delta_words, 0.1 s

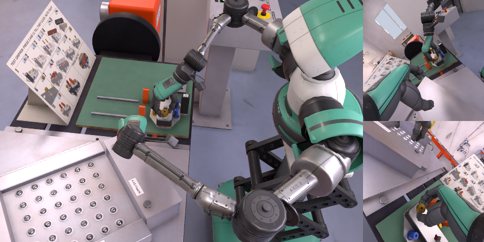R 1 861 853, -1 100 -1, -94 -1 -35, 20, tips 15 28 125, 24 63 126, 6 61 126, -10 40 66, -21 39 60. L -67 772 637, -1 98 21, 2 21 -98, 67, tips 15 -6 125, 24 -88 126, 6 -88 125, -10 -40 66, -21 -39 59. Base. Camera 951, 5 73 68, 100 -7 0

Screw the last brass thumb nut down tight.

R right 0 cw 10 close 16t500511497i499496498m500497499r500500500l500500499 L right 0 open 1t500500500i500500500m500500500r500500500l500500499 B500500500
